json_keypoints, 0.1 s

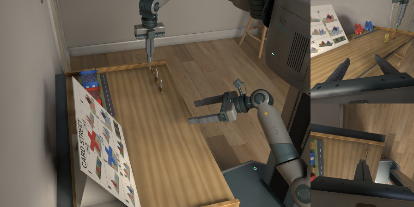R 434 -512 103, 0 0 -100, -98 17 0, 1. L 409 -117 69, 69 -58 -42, -64 -76 0, 100. Base. Camera 957 751 908, -31 -72 -62, -92 40 0
{"right": {"points": [433.6, -512.5, 223.1, 443.9, -514.3, 103.1, 423.4, -510.7, 103.1]}, "left": {"points": [326.2, -47.2, 120.0, 370.8, -163.1, 69.4, 447.8, -71.7, 69.0]}, "base": [0.0, 0.0, 0.000]}

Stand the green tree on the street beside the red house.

{"right": {"points": [486.6, -476.3, 226.7, 496.5, -478.3, 106.7, 476.7, -474.8, 106.7]}, "left": {"points": [326.9, -47.1, 119.6, 371.4, -163.1, 69.2, 448.4, -71.7, 68.7]}, "base": [0.0, -0.1, 0.000]}
